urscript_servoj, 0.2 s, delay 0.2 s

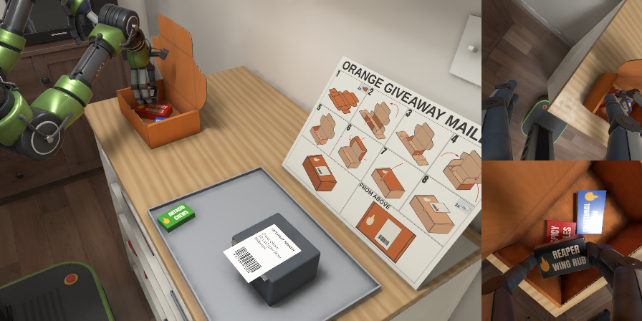R joints -34 18 99 8 -79 159, 535 87 82, 8 -7 -99, -59 -81 1, 71, tips 0 -44 145, 12 42 146, -12 46 146. L joints 28 3 135 52 -108 119, 463 308 182, 30 -1 -95, 51 -85 17, 126, tips 0 76 146, 12 -74 147, -12 -74 147. Torso joints 643. Base. Camera 235 -916 624, 41 67 -62, 85 -52 1
servoj([-0.5915, 0.3207, 1.7325, 0.1481, -1.3725, 2.7744]) # right
rq_move(111) # right
set_thumb([0.000, -0.044, 0.145]) # right
set_index([0.012, 0.042, 0.146]) # right
set_middle([-0.012, 0.046, 0.146]) # right
servoj([0.4874, 0.0561, 2.3618, 0.9021, -1.8858, 2.0849]) # left
rq_move(0) # left
set_thumb([0.000, 0.076, 0.146]) # left
set_index([0.012, -0.074, 0.147]) # left
set_middle([-0.012, -0.074, 0.147]) # left
set_torso([0.643])
set_base([0.000, 0.000, 0.0000])

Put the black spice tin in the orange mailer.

servoj([-0.5915, 0.2927, 1.6655, 0.1517, -1.2718, 2.7618]) # right
rq_move(141) # right
set_thumb([0.000, -0.031, 0.144]) # right
set_index([0.012, 0.032, 0.146]) # right
set_middle([-0.012, 0.036, 0.146]) # right
rq_move(1) # left
set_middle([-0.012, -0.074, 0.146]) # left
set_base([0.000, 0.000, 0.0001])
